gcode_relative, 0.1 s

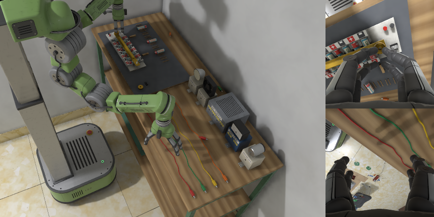R 331 -539 92, 1 -11 -99, 63 -77 9, 126, tips 18 -74 147, 18 74 147, -18 74 147, -18 -74 147. L 473 286 78, 0 -1 -100, 37 93 -1, 7, tips 19 11 147, 18 -12 146, -18 -11 146, -18 12 147. Base. Camera -49 -1109 1206, 33 52 -78, 88 -47 6

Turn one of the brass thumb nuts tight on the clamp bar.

T2 G91 G1 X-0.1 Y4.4 Z0.3 A0.0 B0.0 C12.6 S6.9
